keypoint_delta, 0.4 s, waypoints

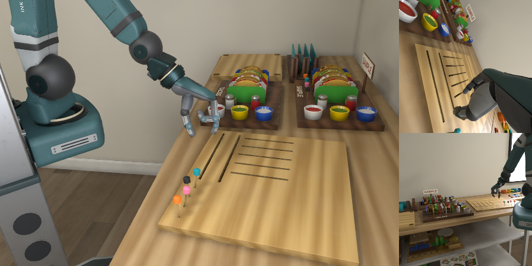R -14 376 730, 4 96 -29, 99 1 16, 22, tips 15 21 124, 15 73 125, 6 43 74. Base. Camera 495, -3 46 89, 100 6 0

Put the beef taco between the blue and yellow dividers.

R473526377481503525472503496t500500500i500500500m500500499 B500500500
